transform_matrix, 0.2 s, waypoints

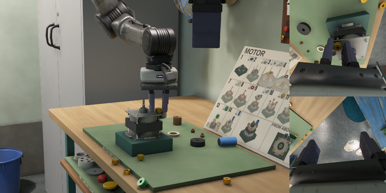R 419 -300 361, 0 0 -100, 0 -100 0, 94. L 313 185 133, 0 0 -100, -99 -17 0, 23. Base. Camera 400 -1014 418, -10 97 -21, 99 10 0
right matrix: 1.000 -0.001 0.000 0.419 -0.001 -1.000 0.000 -0.300 0.000 0.000 -1.000 0.361; gripper: 0.094
left matrix: 0.165 -0.986 -0.002 0.313 -0.986 -0.165 -0.005 0.185 0.005 0.003 -1.000 0.133; gripper: 0.023
base: 0.000 0.000 0.000

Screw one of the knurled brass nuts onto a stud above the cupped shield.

right matrix: 1.000 -0.001 0.001 0.419 -0.001 -1.000 0.000 -0.300 0.001 0.000 -1.000 0.361
left matrix: 0.614 -0.790 0.001 0.313 -0.790 -0.614 -0.005 0.185 0.004 0.002 -1.000 0.133
